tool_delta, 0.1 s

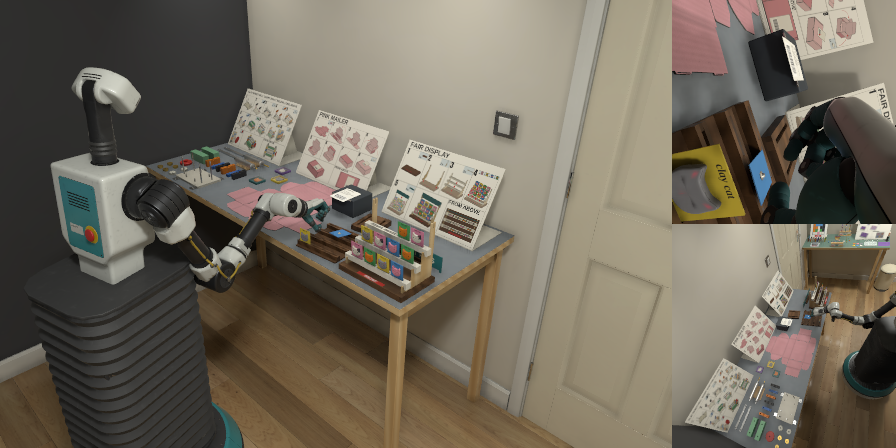R -45 921 1733, 57 81 11, 19 -27 94, 11, tips 17 28 106, 18 65 108, 6 43 75, -10 40 66, -22 39 60. Base. Camera 1798, 0 47 88, 100 0 0

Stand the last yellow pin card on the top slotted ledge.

R494505510514511512501t500500499i500500500m500500500r500500500l500499499 B500500500
